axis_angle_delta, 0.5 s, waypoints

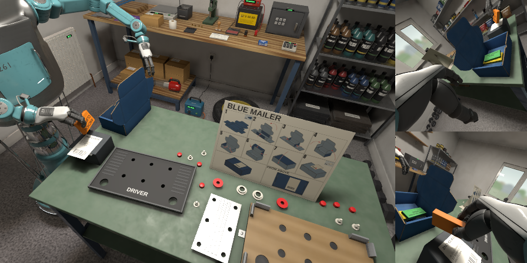R 426 -72 975, 26 44 -86, 86 30 41, 9, tips 15 34 124, 22 58 126, 4 59 125. L 451 416 961, 12 -12 -98, -72 67 -18, 80, tips 15 1 124, 21 -94 126, 4 -94 126. Base. Camera 1009 -492 1540, -19 68 -70, 95 32 6

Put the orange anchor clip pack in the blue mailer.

right position: 1.6 11.4 -1.2; rotation: 0.27 -0.85 -0.46 14.9; gripper: 0.0; thumb: 0.1 1.2 -0.4; index: -0.1 -0.7 -0.3; middle: 0.0 -0.4 -0.2
left position: 0.0 0.0 0.0; gripper: 8.0; thumb: 0.0 0.0 0.0; index: 0.0 0.0 0.0; middle: 0.0 0.0 0.0
base: 0.0 0.0 0.0
